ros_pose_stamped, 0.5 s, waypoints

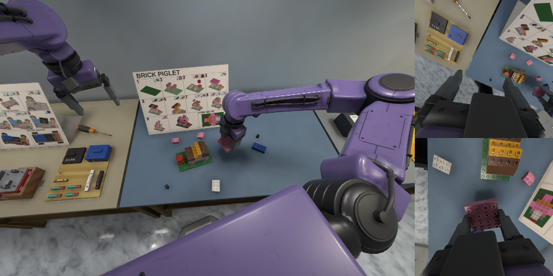R 401 -244 130, 0 -1 -100, 98 20 0, 62. L 560 145 339, 0 0 -100, 0 -100 0, 94. Base. Camera 114 -27 695, 50 -21 -84, -38 -92 0
right_pose: {position: {x: 0.4015, y: -0.2444, z: 0.1297}, orientation: {x: 0.634, y: 0.773, z: -0.002, w: 0.003}}
right_gripper: {position: 0.0624}
left_pose: {position: {x: 0.5602, y: 0.1451, z: 0.3394}, orientation: {x: -1.000, y: 0.000, z: 0.000, w: 0.001}}
left_gripper: {position: 0.0940}
base: {forward: 0.0000, left: 0.0000, turn_left: 0.000}

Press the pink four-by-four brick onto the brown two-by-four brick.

right_pose: {position: {x: 0.4401, y: -0.0989, z: 0.1215}, orientation: {x: 0.724, y: 0.690, z: 0.001, w: 0.000}}
right_gripper: {position: 0.0525}
left_pose: {position: {x: 0.5603, y: 0.1454, z: 0.3393}, orientation: {x: -1.000, y: 0.000, z: 0.000, w: 0.000}}
